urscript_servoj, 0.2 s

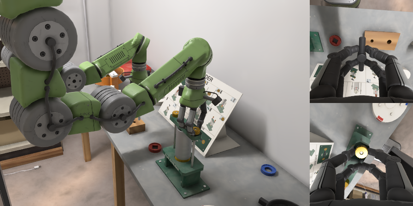R joints -12 -7 72 48 119 149 -76, 517 -108 244, 0 0 -100, -89 -45 0, 23, tips 19 -19 146, 18 20 146, -18 6 142, -18 -5 142. L joints 9 -6 51 66 124 143 25, 500 263 171, -1 -1 -100, -1 100 -1, 7, tips 19 13 146, 18 -11 146, -18 -11 146, -18 12 146. Torso joints 808. Base. Camera 24 -776 756, 42 78 -46, 89 -46 2
servoj([-0.2024, -0.1178, 1.2525, 0.8423, 2.0773, 2.5990, -1.3324]) # right
rq_move(208) # right
set_thumb([0.019, -0.019, 0.146]) # right
set_index([0.018, 0.020, 0.146]) # right
set_middle([-0.018, 0.006, 0.142]) # right
set_ring([-0.018, -0.005, 0.142]) # right
servoj([0.1602, -0.1097, 0.8886, 1.1441, 2.1686, 2.4982, 0.4443]) # left
rq_move(240) # left
set_thumb([0.019, 0.013, 0.146]) # left
set_index([0.018, -0.011, 0.146]) # left
set_middle([-0.018, -0.011, 0.146]) # left
set_ring([-0.018, 0.012, 0.146]) # left
set_torso([0.808])
set_base([0.000, 0.000, 0.0000])

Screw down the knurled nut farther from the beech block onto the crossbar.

servoj([-0.2024, -0.0607, 1.1802, 0.8689, 2.0505, 2.6306, -0.8877]) # right
rq_move(238) # right
set_thumb([0.019, -0.001, 0.139]) # right
set_index([0.018, -0.004, 0.136]) # right
set_middle([-0.018, -0.004, 0.138]) # right
set_ring([-0.018, 0.004, 0.138]) # right
servoj([0.1602, -0.1101, 0.8851, 1.1463, 2.1715, 2.4945, 0.4471]) # left
rq_move(255) # left
set_thumb([0.019, -0.004, 0.138]) # left
set_index([0.018, 0.011, 0.135]) # left
set_middle([-0.018, 0.011, 0.135]) # left
set_ring([-0.018, -0.011, 0.135]) # left
set_torso([0.810])
set_base([0.000, 0.000, -0.0001])
